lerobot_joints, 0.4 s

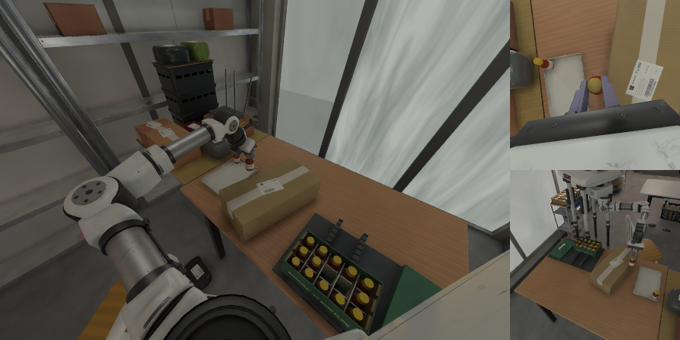R joints -35 96 84 96 86 65 -4, 813 -215 234, 27 -43 -86, -85 -53 -1, 24. Torso joints 619. Base. Head -21 41. Camera 249 -30 668, 70 -26 -66, -35 -94 0
{"j1.pos": -35.4, "j2.pos": 96.1, "j3.pos": 84.3, "j4.pos": 96.4, "j5.pos": 85.6, "j6.pos": 64.7, "j7.pos": -3.6, "grip.pos": 22, "t1.pos": 618.8, "forward.pos": 0.0, "left.pos": 0.0, "turn_left.pos": 0.0, "pan.pos": -20.5, "tilt.pos": 41.3}

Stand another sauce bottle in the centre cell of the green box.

{"j1.pos": -39.5, "j2.pos": 94.3, "j3.pos": 81.2, "j4.pos": 111.0, "j5.pos": 80.0, "j6.pos": 66.5, "j7.pos": 5.8, "grip.pos": 18, "t1.pos": 618.8, "forward.pos": -0.2, "left.pos": 0.1, "turn_left.pos": 0.0, "pan.pos": -20.4, "tilt.pos": 41.4}
